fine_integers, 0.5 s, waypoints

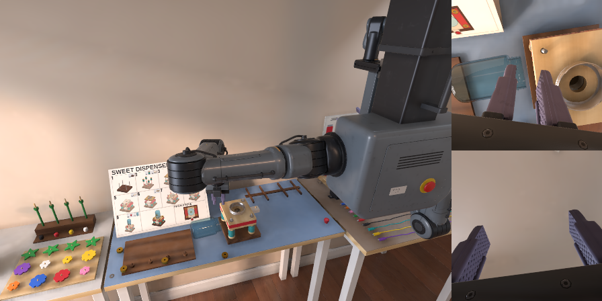R 513 -245 412, 95 7 30, 10 87 -49, 94. L 340 454 155, 23 -6 -97, -27 -96 0, 26. Base. Camera -555 608 845, 88 -19 -44, -22 -98 -2
51311,-24475,41229,-3805,12136,-4059,9400,34045,45356,15495,30605,-4178,3662,2616,0,0,0

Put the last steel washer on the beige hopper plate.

51329,-24469,41258,-3797,12133,-4068,9400,29250,59820,12261,31189,4180,4491,2616,-9,-5,3
